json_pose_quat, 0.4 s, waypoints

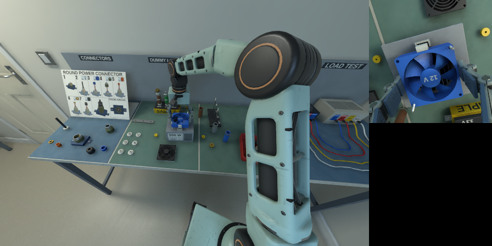R 435 375 115, 0 0 -100, -36 93 0, 92. Camera -6 166 590, 64 27 -72, 38 -92 0
{"arm": {"position": [0.435, 0.375, 0.115], "rotation": [0.003, 0.185, -0.983, 0.001], "gripper": 0.092}}

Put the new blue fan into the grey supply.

{"arm": {"position": [0.436, 0.374, 0.106], "rotation": [0.002, 0.186, -0.983, 0.002], "gripper": 0.082}}
